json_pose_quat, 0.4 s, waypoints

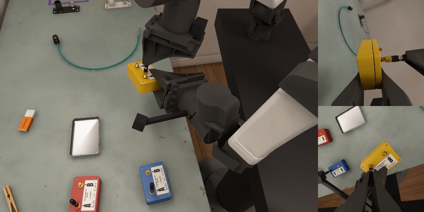R 395 -63 196, 16 17 -97, -37 -90 -22, 7. L 384 -72 128, 42 -90 -14, -13 -21 97, 27. Camera 381 296 559, -2 -56 -83, -100 2 1
{"right": {"position": [0.395, -0.063, 0.196], "rotation": [0.099, -0.973, 0.199, -0.064], "gripper": 0.007}, "left": {"position": [0.384, -0.072, 0.128], "rotation": [0.621, 0.750, 0.086, 0.210], "gripper": 0.027}}

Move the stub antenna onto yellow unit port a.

{"right": {"position": [0.397, -0.063, 0.197], "rotation": [0.110, -0.933, 0.339, -0.043], "gripper": 0.000}, "left": {"position": [0.385, -0.071, 0.130], "rotation": [0.626, 0.746, 0.091, 0.211], "gripper": 0.018}}
